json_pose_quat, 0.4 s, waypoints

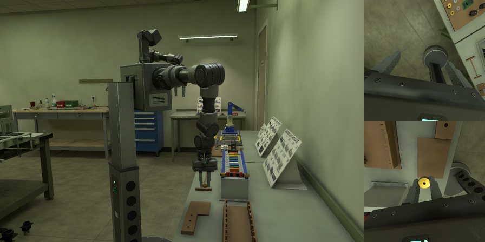R 74 -565 112, 0 0 -100, -90 43 0, 24. L 520 362 478, 0 0 -100, 0 -100 0, 110. Base. Camera -685 -1577 605, 53 84 -15, 84 -54 -2
{"right": {"position": [0.074, -0.565, 0.112], "rotation": [0.000, 0.535, -0.845, 0.002], "gripper": 0.024}, "left": {"position": [0.520, 0.362, 0.478], "rotation": [0.000, -1.000, 0.000, 0.000], "gripper": 0.110}, "base": [0.000, 0.000, 0.000]}

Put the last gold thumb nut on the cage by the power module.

{"right": {"position": [0.119, -0.525, 0.177], "rotation": [-0.003, 0.643, -0.765, 0.001], "gripper": 0.000}}
